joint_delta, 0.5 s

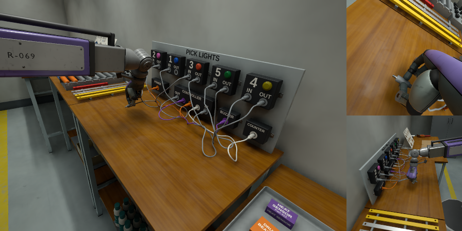R joints -8 82 87 25 -78 -72, 593 147 45, -12 -19 -97, 22 95 -21, 0, tips 18 37 105, 19 57 103, 7 32 69, -8 29 63, -17 31 56. Torso joints 693. Base. Camera 233 -510 390, 61 64 -46, 74 -67 6

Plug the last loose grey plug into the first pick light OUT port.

R510526462457607837501t504527477i506477480m500500500r499500499l501500501
